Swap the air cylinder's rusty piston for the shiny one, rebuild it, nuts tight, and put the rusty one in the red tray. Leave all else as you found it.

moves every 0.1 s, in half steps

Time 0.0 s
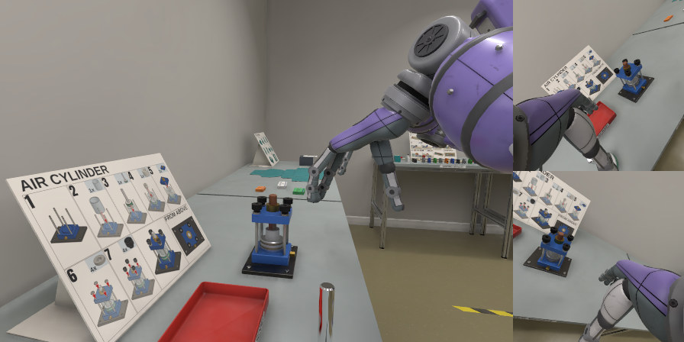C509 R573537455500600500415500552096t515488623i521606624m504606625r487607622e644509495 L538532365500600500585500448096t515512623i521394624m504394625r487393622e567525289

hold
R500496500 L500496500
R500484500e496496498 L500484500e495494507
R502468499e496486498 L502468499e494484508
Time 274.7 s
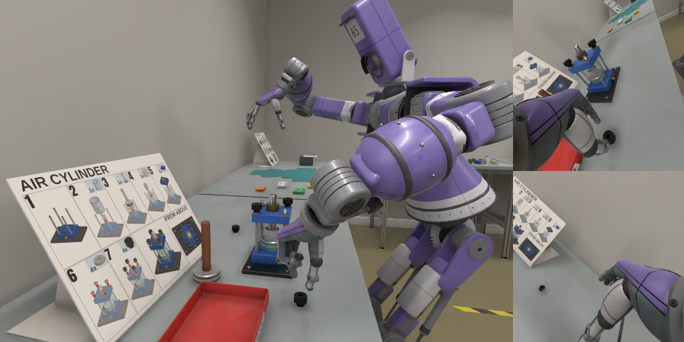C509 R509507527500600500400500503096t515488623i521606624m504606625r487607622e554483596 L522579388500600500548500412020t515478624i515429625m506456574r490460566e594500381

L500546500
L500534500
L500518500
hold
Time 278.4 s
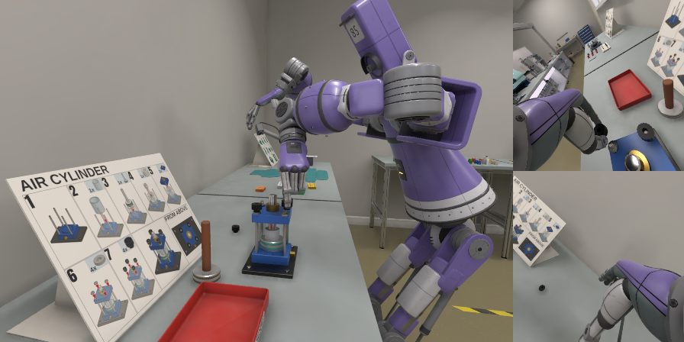C509 R509507528500600500400500503096t515488623i521606624m504606625r487607622e554484596 L517547422499600500492500600010t515470624i515436625m506455563r490457556e570491393

L496484541500414497500e432448565
L499504520500440497500e460468543
L500512503500468497500e482484521
L500510500
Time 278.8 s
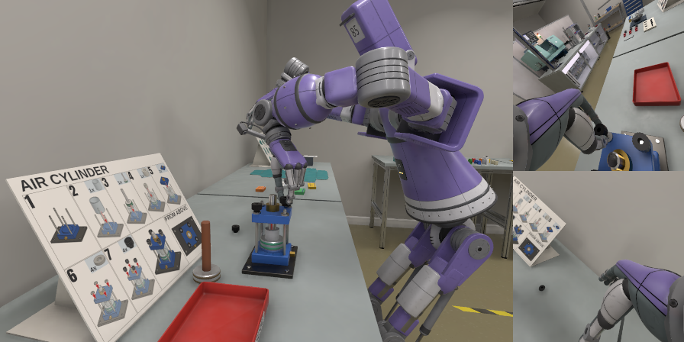C509 R509507527500600500400500503096t515488623i521606624m504606625r487607622e554483596 L517547426500600500455500589010t515470624i515436625m506455563r490457556e560483402

hold
hold
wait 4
L500502500
L500504500e498494501
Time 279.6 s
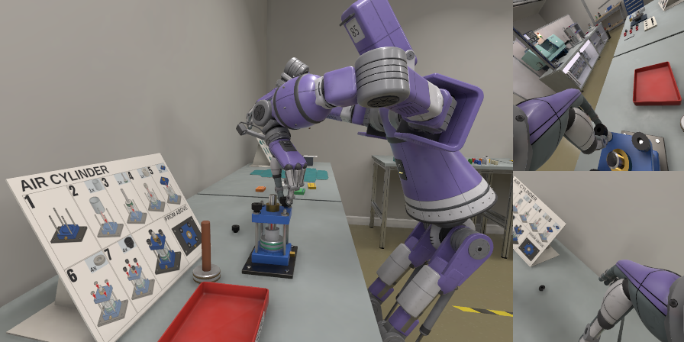C509 R509507527500600500400500503096t515488623i521606624m504606625r487607622e554483596 L517548426500600500455500589010t515470624i515436625m506455563r490457556e560483403

L500506500e497490503
L498506501e498488504
L500510500e497496503
L500510500e497502500
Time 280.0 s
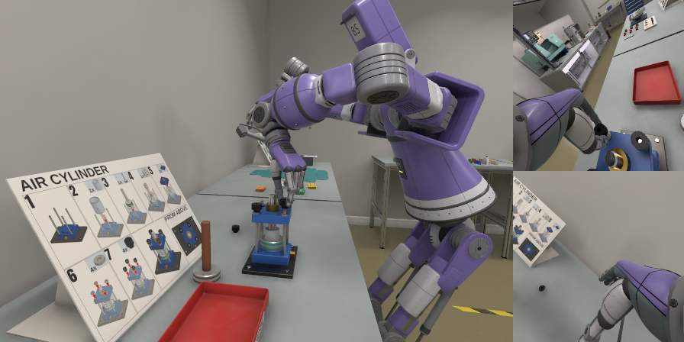C509 R509507527500600500400500503096t515488623i521606624m504606625r487607622e555483596 L517549426500600500455500589010t515470624i515436625m506455563r490457556e560481404

L500510500e499506498
L500506500e499504498
L500508500
L500508500
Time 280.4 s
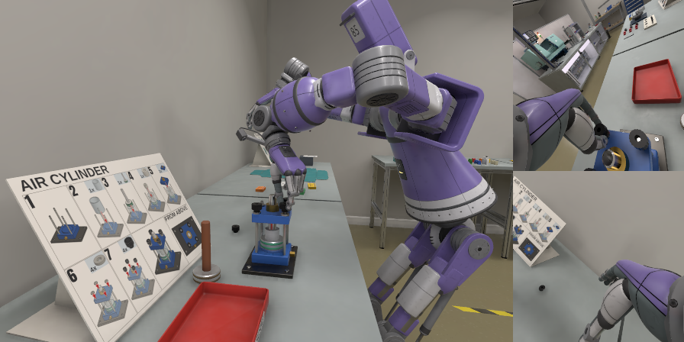C509 R509507527500600500400500503096t515488623i521606624m504606625r487607622e554483596 L517551426500600500455500589010t515470624i515436625m506455563r490457556e559482404

hold
L500500500
hold
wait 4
L500500500501522502500
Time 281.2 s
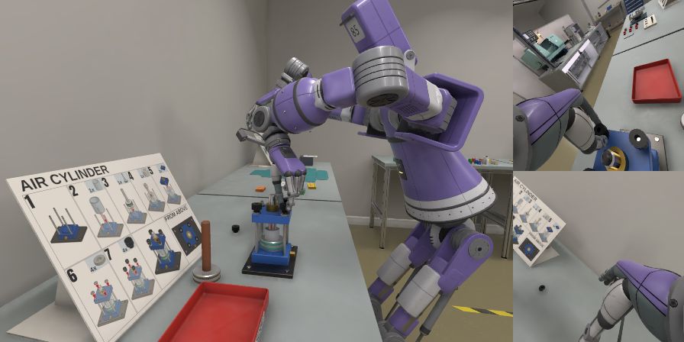C509 R509507527500600500400500503096t515488623i521606624m504606625r487607622e554483596 L517551426500600500456500590010t515470624i515436625m506455563r490457556e559483404

L500500500501550502500
L500502500500580500500
L500502500500602500500e550494456
L500500500502610499500
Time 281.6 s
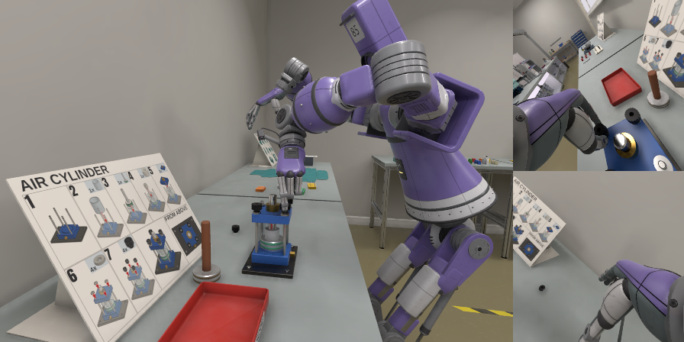C509 R509507528500600500400500503096t515488623i521606624m504606625r487607622e554483596 L517551426500600500520500598010t515470624i515436625m506455563r490457556e566482397

L500500500502614499500
L500502500501614502500
L500502500501612502500
L500500500500610500500
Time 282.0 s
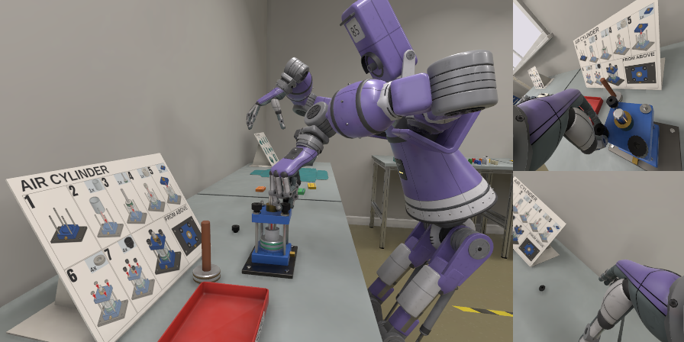C509 R510507527500600500400500503096t515488623i521606624m504606625r487607622e554483596 L517551426501600500587499549010t515470624i515436625m506455563r490457556e586488384

L500500500500606500500
L500500500501600502500
L500500500503588500500
L500502500503584500500
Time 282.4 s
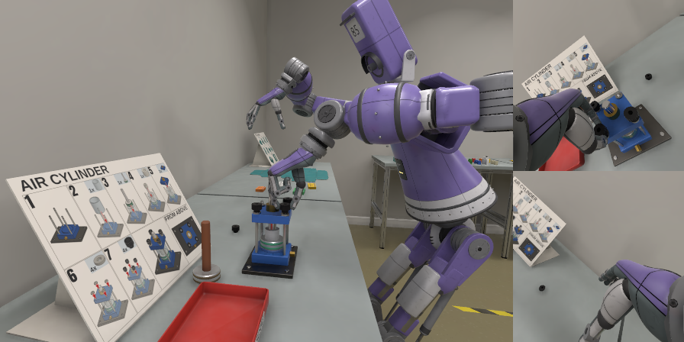C509 R509507527500600500400500503096t515488623i521606624m504606625r487607622e554483596 L517551426501600499599499486010t515470624i515436625m506455563r490457556e602495379

L499500498501582502500
L499500498500584500500
L498500501500582500500
L500500500500588500500
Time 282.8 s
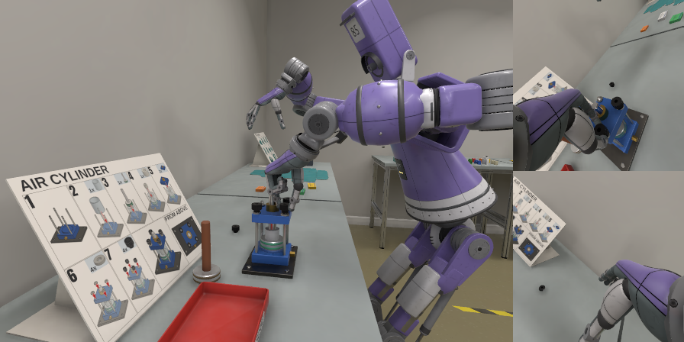C509 R509507527500600500400500503096t515488623i521606624m504606625r487607622e554483596 L517551426500600499567499425010t516470624i515436625m506455563r490457556e600495379

L500500500500590500500
L500502500500600500500
L500500500500610500500
L498500501499616498500
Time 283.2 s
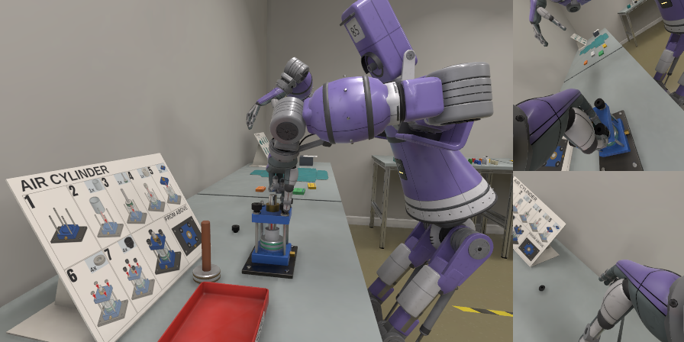C509 R509507527500600500400500503096t515488623i521606624m504606625r487607622e554483596 L517551426499600500496500400010t516470624i515436625m506455563r490457556e585492384

L498500501499618498500
L500500500499618498500e407490561
L501500502497616500500e417480563
L500500500496614498500
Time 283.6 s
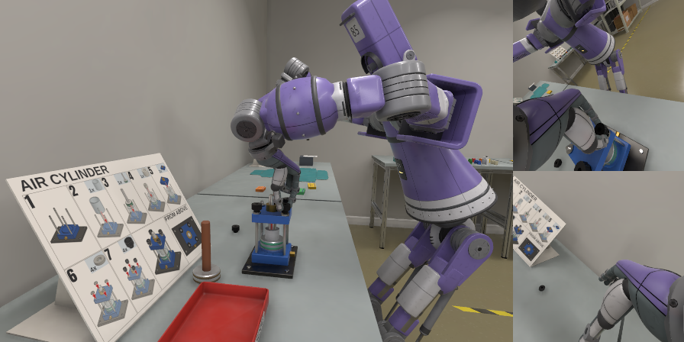C509 R509507527500600500400500503096t515488623i521606624m504606625r487607622e554483596 L517551426498600501421499439010t517470624i515436625m506455563r490457556e566490396

L500500500496614498500e446488553
L500500500496596498500
L500500500496570498500
L500500500497542500500
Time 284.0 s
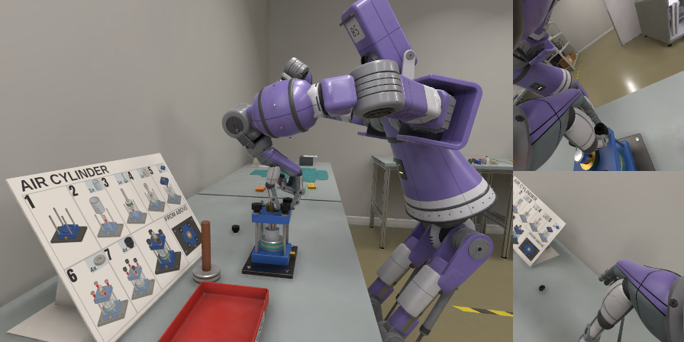C509 R509507527500600500400500503096t515488623i521606624m504606625r487607622e554483596 L517552426499600501400499498010t517470624i515436625m506455563r490457556e558488404

hold
Lt498490498
hold
Lt498492498i501508498
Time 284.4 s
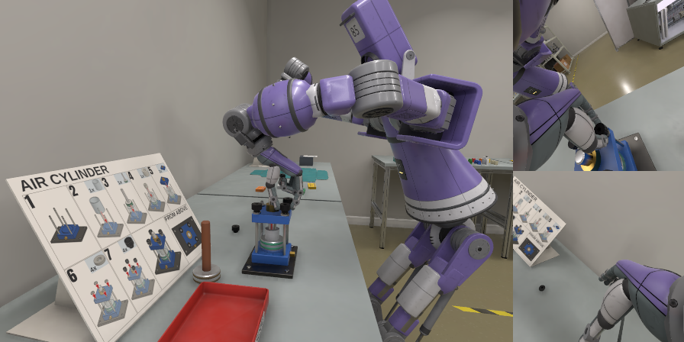C509 R509507527500600500400500503096t515488623i521606624m504606625r487607622e554483596 L517552426499600501400499501010t516470624i515435625m506455563r490457556e558488404

Lt500497499i501504499
L500500500499496498500t501500500i500499500
L500498500500480500500t501501500
L500496500500460500500t501502500i500499500
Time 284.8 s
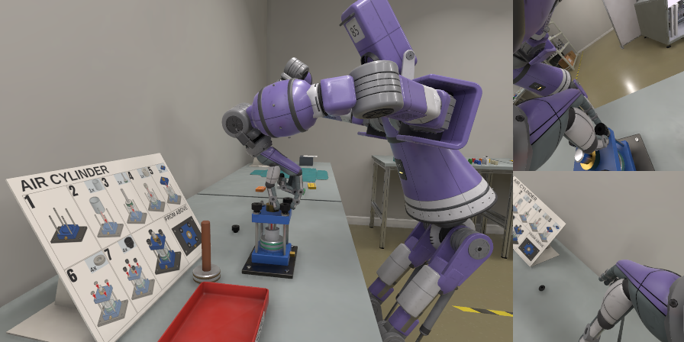C509 R509507528500600500400500503096t515488623i521606624m504606625r487607622e554483596 L517551426499600500400499490012t516471624i515434625m506455563r490457556e558489404

L502494499500430500500i500498500e517500480
L500492500500402500500
L499494498500386500500t499502500m500501504r500501504
L502498499500386500500t499502500m500501506r500501505e567504443
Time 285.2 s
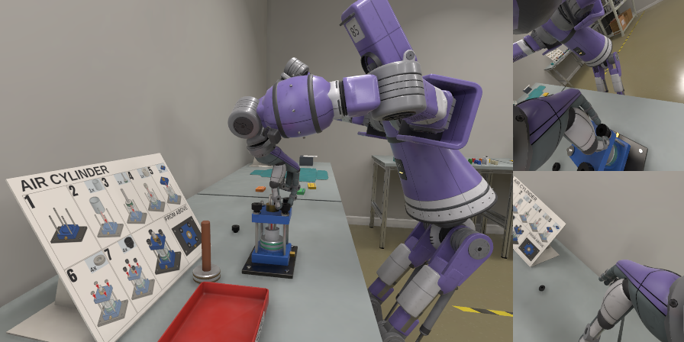C509 R509507528500600500400500503096t515488623i521606624m504606625r487607622e554483596 L517550426500600499433499426014t516473624i515432625m506456565r490458558e565490397

L502500499501384502500t499502500m500500506r500501505
L502500499501386502500i500499500m500500505r500501505
L502500499501386502500t499501500m500500505r500501504e594508447
L502498499501384502500m500501503r500501503
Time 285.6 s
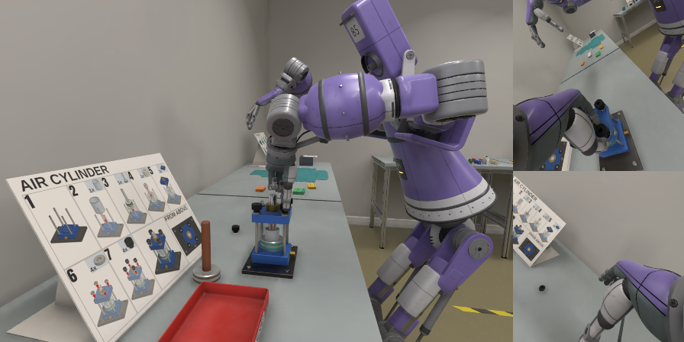C509 R509507527500600500400500503096t515488623i521606624m504606625r487607622e554483596 L517550426500600498513498401016t516475624i515431625m507456572r490460564e584491385

L501498502501394502500m500500502r500500502
L501498502501402502500
L500500500501408502500m500500501
L500500500501412502500
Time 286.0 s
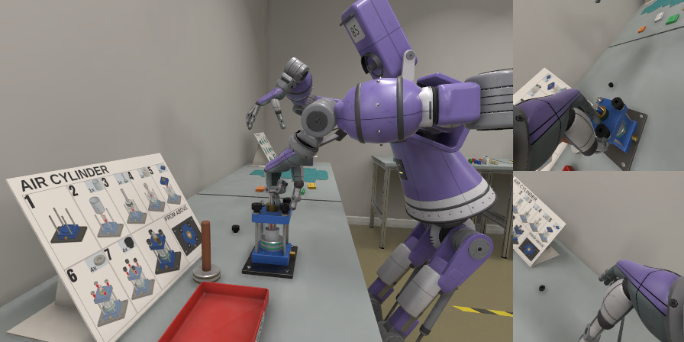C509 R509507527500600500400500503096t515488623i521606624m504606625r487607622e554483596 L517550426502600499577498436016t515475624i515431625m507457574r490459566e600495379

L500498503501414502500
L500498503501414502500
L500500500500414500500
L500500500498410501500
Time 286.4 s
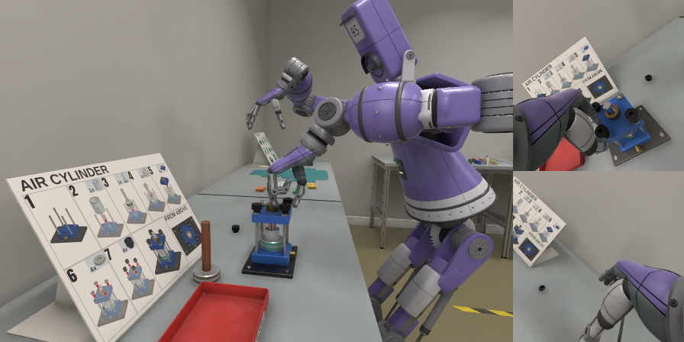C509 R509507527500600500400500503096t515488623i521606624m504606625r487607622e554483596 L517550426501600500600499496016t515475624i515431625m507457574r490459566e602496379

L500500500498400501500
L498500501500396500500e418470522
L497500500500388500500
L499500498499386498500
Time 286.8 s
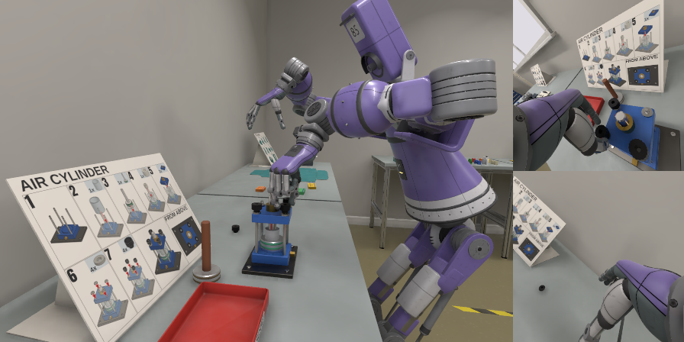C509 R509507527500600500400500503096t515488623i521606624m504606625r487607622e554483596 L517550426500600502573499569016t515475624i515431625m507457574r490459566e587491384

L500502500497384497500e393470557
L500500500497384497500
L500502500497386497500e420488560
L501508502497390497500e434478558
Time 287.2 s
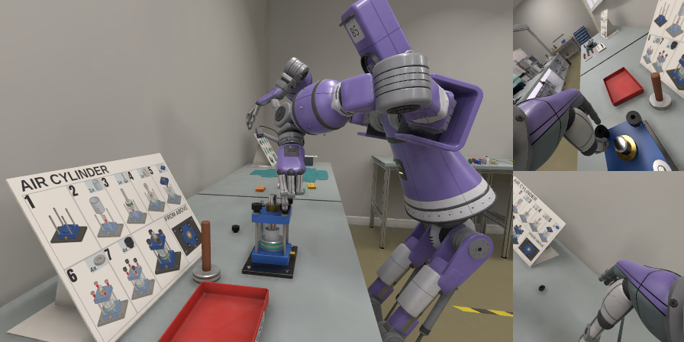C509 R509507528500600500400500503096t515488623i521606624m504606625r487607622e554483596 L517551426499600501495499600016t515475624i515431625m507457574r490459566e567487396

L501508502499408498500e450470549
L501504502499432498500e469476535
L500502500500462497500
L500500500
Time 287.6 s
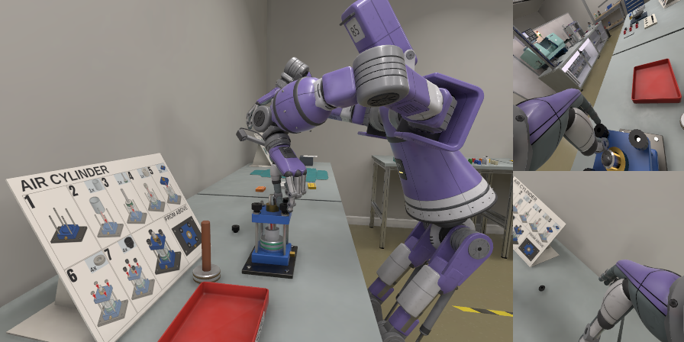C509 R509507527500600500400500503096t515488623i521606624m504606625r487607622e554483596 L517551426500600501454499589016t515475624i515431625m507457574r490459566e560482403

hold
Lt500501500
hold
Lt500502500
Lt500502501
Lt500500501i500501500
Lt500496500i500507500
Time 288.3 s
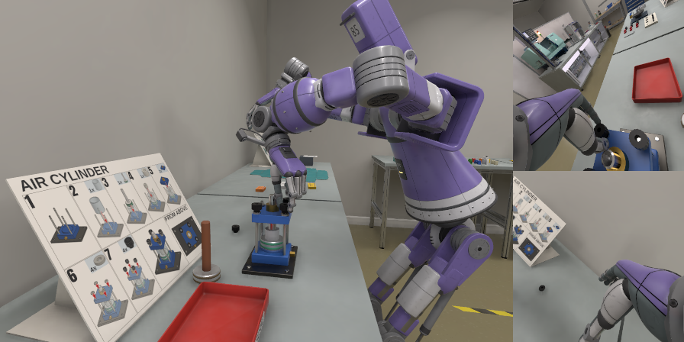C509 R509507527500600500400500503096t515488623i521606624m504606625r487607622e554483596 L517552426500600501454499589016t515475624i515431625m507457574r490459566e559482403

Lt500494500i500504500
Lt500494500i500505500
Lt500495500i499500500
Lt500497499i500504499
Lt501493497i501509497m500500498r500500498
Lt501489496i502513496m500500497r500500497
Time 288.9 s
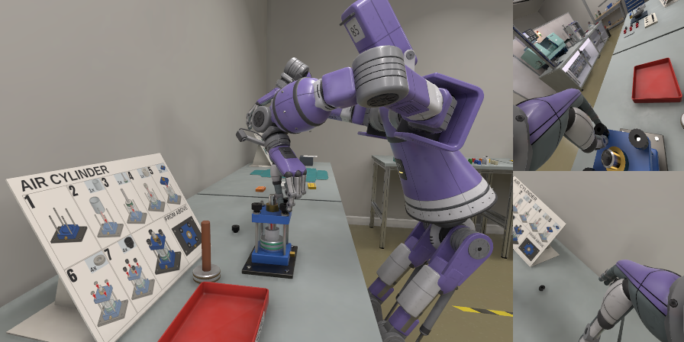C509 R509507528500600500400500503096t515488623i521606624m504606625r487607622e554483596 L517552426500600501454500589009t515470624i515435625m507457573r490459565e559482403

L500500500500502500500i502511497m500500497r500500497
L500498500500520500500m500500497r500500497
L500498500500546500500m500500497r500500497
L500500500501576502500m500500497r500500497e530490474
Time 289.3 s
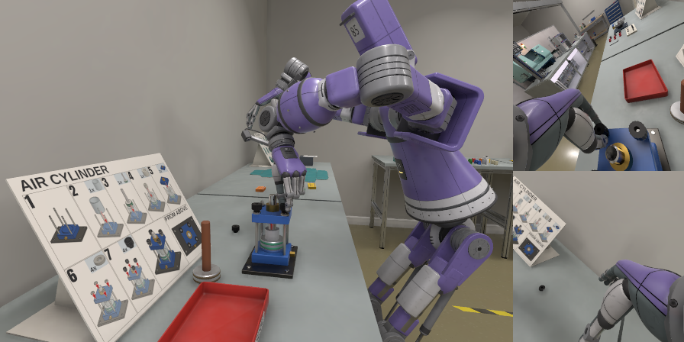C509 R509507528500600500400500503096t515488623i521606624m504606625r487607622e554483596 L517552426501600501477500597009t515470624i515436625m507457569r490459560e561482402

L499500498501600502500
L499498498500612500500m500500497r500499497
L500500500500612500500
L500500500501616502500m500500497r500499498
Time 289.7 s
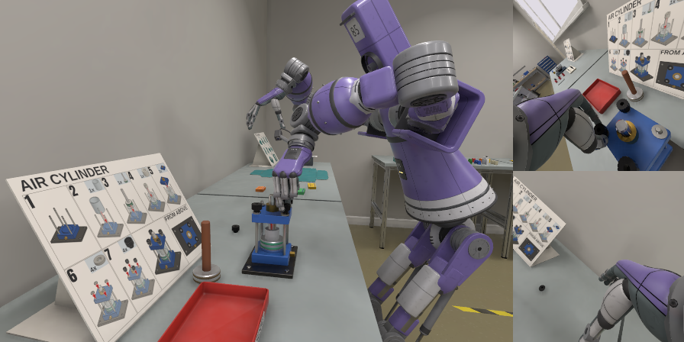C509 R509507527500600500400500503096t515488623i521606624m504606625r487607622e555483596 L517552426501600500557499582009t515470624i515436625m507457565r490458557e574483391

L500500500501612502500
L500500500501614502500m500499498r499499499
L500500500501610502500
L500498500501602502500
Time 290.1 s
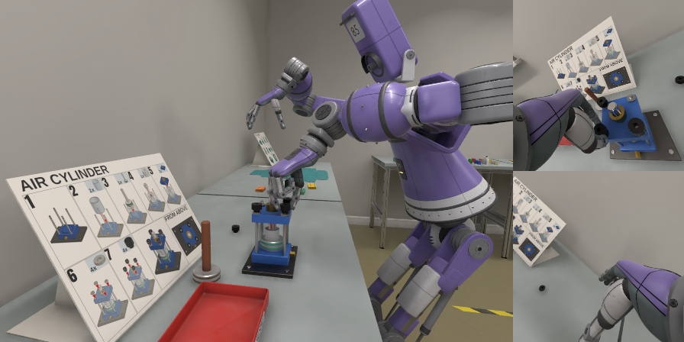C509 R509507527500600500400500503096t515488623i521606624m504606625r487607622e555483596 L517552426501600499599499512009t515470624i515436625m507456563r489457556e596492380

L500498500501592502500
L500500500502586499500
L500500500502584499500
L500500500501582502500
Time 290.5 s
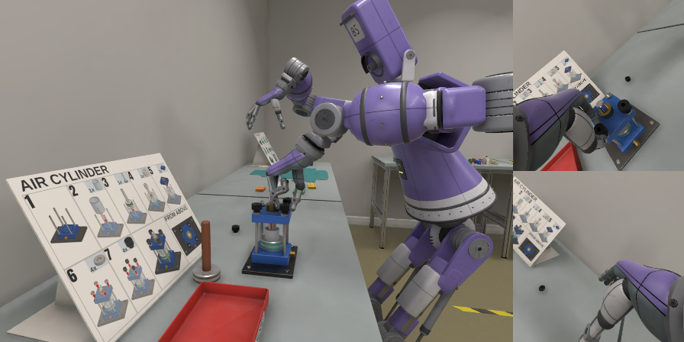C509 R509507527500600500400500503096t515488623i521606624m504606625r487607622e555483596 L517552426501600499590499456009t515470624i515436625m507456563r489457556e603495379

L500498500501582502500
L500498500500588500500
L498500501500592500500
L498500501500600500500
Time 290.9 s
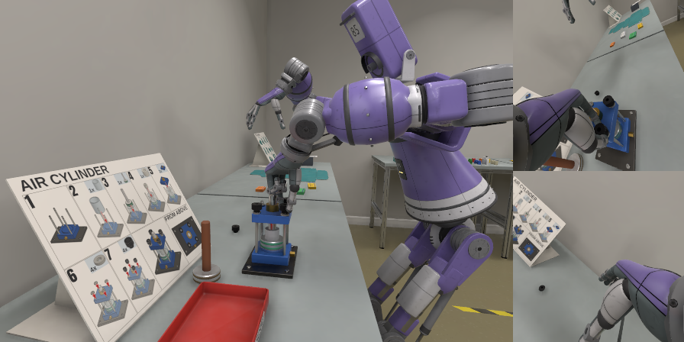C509 R509507527500600500400500503096t515488623i521606624m504606625r487607622e555483596 L517552426500600499536499407009t516470624i515436625m507456563r489457556e594493381

L500498500500608500500
L500500500500614500500
L500500503499614498500e403492553
L501498502499614498500
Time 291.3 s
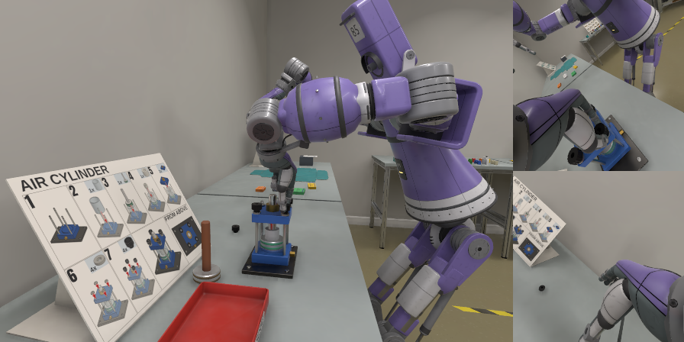C509 R509507527500600500400500503096t515488623i521606624m504606625r487607622e554483596 L517552426499600500454500411009t517470624i515436625m507456563r489457556e575491390

L501500502497614500500t498490497e418484561
L500500500497616500500
L500498500497614500500e447486552
L500498500496596498500
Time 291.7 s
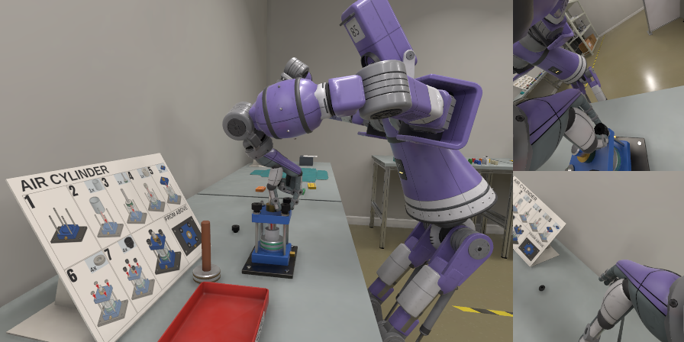C509 R509507527500600500400500503096t515488623i521606624m504606625r487607622e554483596 L517552426499600502403500475009t516470624i516436625m507456563r489457556e560489401

L500498500496572498500
L500498500497542500500
hold
hold
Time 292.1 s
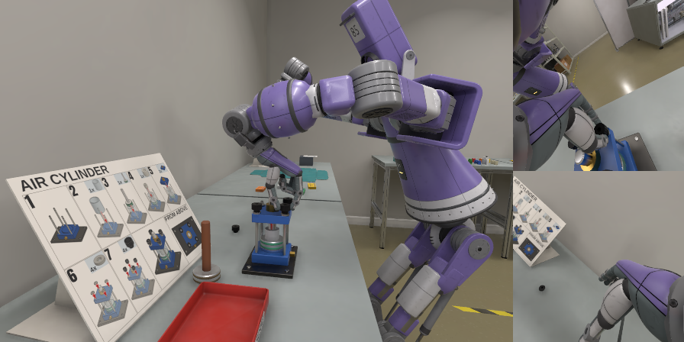C509 R509507527500600500400500503096t515488623i521606624m504606625r487607622e554483596 L517552426500600501400500501009t516470624i516436625m507456563r489457556e557488404

Lt498492498i501509498
L500498500498494501500t499497499i500504499
L500496500498476501500t500501500i501500500
L500496500500454500500i500499500e508498491
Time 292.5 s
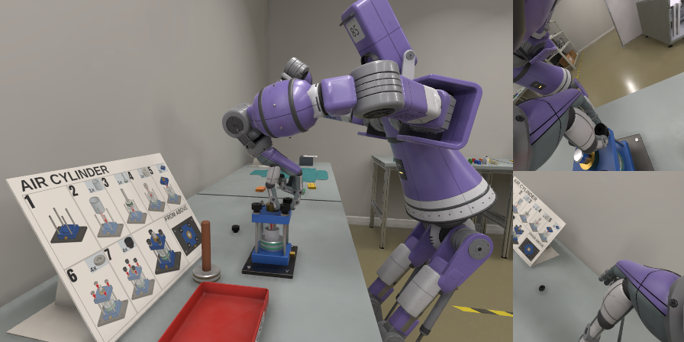C509 R509507527500600500400500503096t515488623i521606624m504606625r487607622e554483596 L517551426499600500401499488011t516471624i516435625m507456563r489457556e558489404

L500494500500424500500t501502500i500499500
L500492500500398500500t501502500i500498500
L500494497500388500500t501502500e556506448
L503498497500386500500t500502500m500500502r500501501
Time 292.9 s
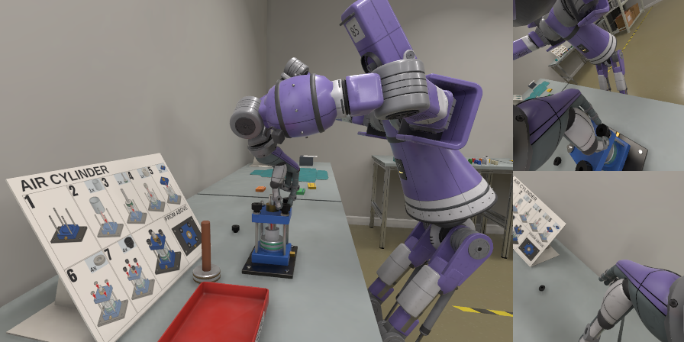C509 R509507527500600500400500503096t515488623i521606624m504606625r487607622e554483596 L517550426499600499429499430014t516473624i516433626m507456563r489457556e566489396

L502500499501388502500t499502500m500501506r500501505e583504440
L500500500501386502500i499499500m500502507r501502506
L502500499503384500500m499501507r501502506
L502500499501384502500m499500505r500501505
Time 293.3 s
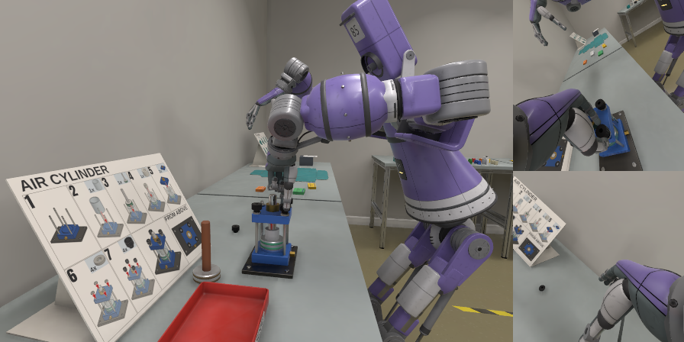C509 R509507527500600500400500503096t515488623i521606624m504606625r487607622e554483596 L517550426501600498519498402016t516475624i515431626m506457571r490460563e585491384

L501500502501394502500
L501498502501406502500
L500498500501410502500m500499501
L501500502501414502500
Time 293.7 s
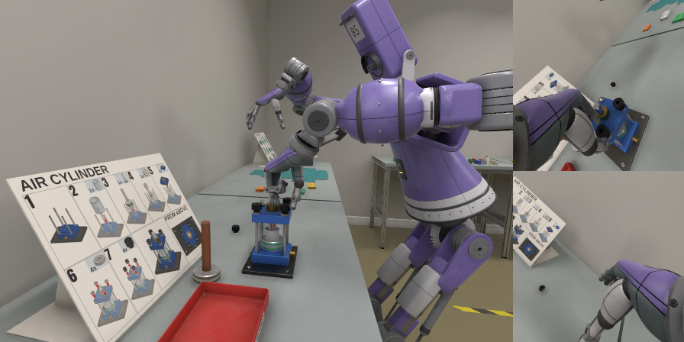C509 R509507528500600500400500503096t515488623i521606624m504606625r487607622e554483596 L517550426501600499578499438016t516475624i515431626m506457573r490460565e600495379

L501500502500416503500
L501500502500412500500m500500501
L498500501500412500500
L497500500500410500500
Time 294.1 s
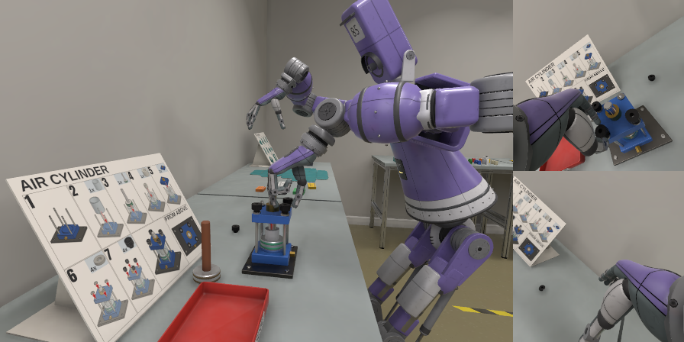C509 R509507527500600500400500503096t515488623i521606624m504606625r487607622e554483596 L517550426501600500600499499016t516475624i515431626m506457574r490460565e602496379

L500500500500398500500e435478514
L500500500500388500500
L497500500497384500500e391462540
L500502500497384497500
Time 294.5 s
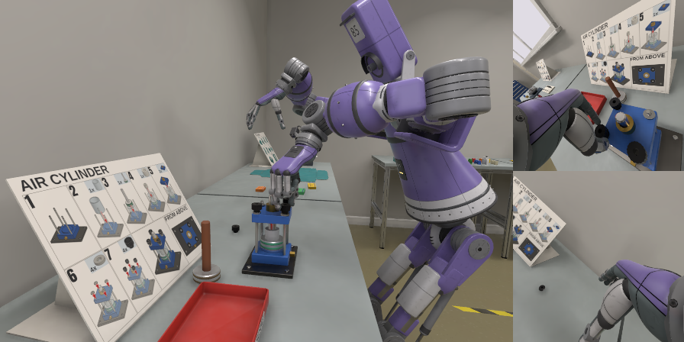C509 R509507527500600500400500503096t515488623i521606624m504606625r487607622e554483596 L517550426500600502568499573016t516475624i515431626m506457574r490460565e585490384

L499498498496386498500e395470563
L500502500497386497500
L501506502499386498500e425488558
L503508500499392496500e438478557
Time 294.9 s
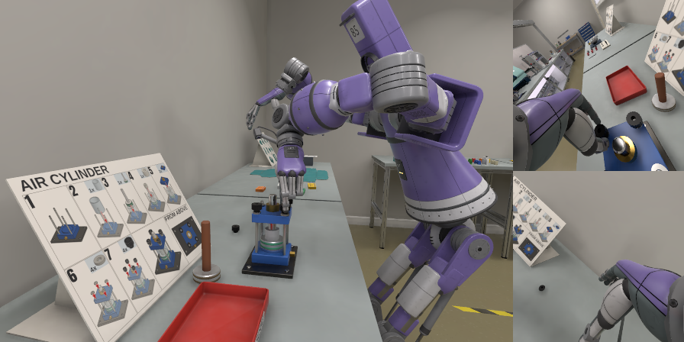C509 R509507527500600500400500503096t515488623i521606624m504606625r487607622e554483596 L517551426499600501488499599016t516475624i515431626m506457574r490460565e566486397

L500504500499414496500e456474544
L501502502499442498500e473480529
L503502500499472498500
L500500500500492500500t500501501
